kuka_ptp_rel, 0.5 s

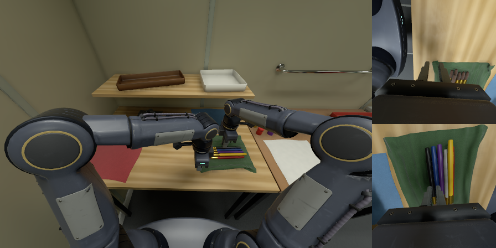R joints -6 23 5 94 -22 71 -71, 457 -198 44, -4 0 -100, -100 0 4, 10. L joints -38 30 16 98 -21 72 -28, 330 -55 67, 0 1 -100, 100 0 0, 24. Torso joints 309. Base. Head 0 42. Camera 56 -1 549, 74 0 -67, 0 -100 0

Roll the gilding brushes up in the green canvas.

R: PTP_REL {A1 0.17, A2 0.19, A3 -0.04, A4 0.20, A5 0.01, A6 -0.32, A7 -0.07}
R: GRIP(1.0)
